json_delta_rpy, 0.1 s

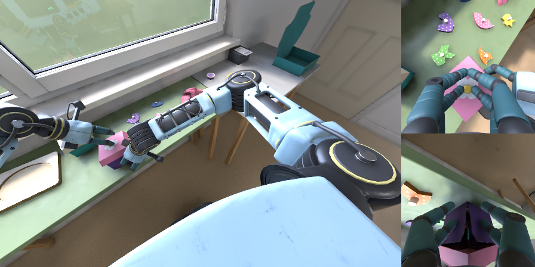R 442 89 39, 37 38 -85, -71 70 1, 43, tips 19 -30 131, 19 30 131, -19 30 131, -19 -30 131. L 504 132 121, 18 -43 -88, -65 -73 23, 0, tips 19 5 130, 19 -8 130, -19 -15 131, -19 13 131. Base. Camera 117 -33 530, 50 -27 -82, -48 -88 0

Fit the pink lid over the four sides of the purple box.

{"left": {"position": {"x": -1.7, "y": -1.4, "z": -1.3}, "rotation": {"roll": 1.8, "pitch": -1.6, "yaw": 0.0}}}
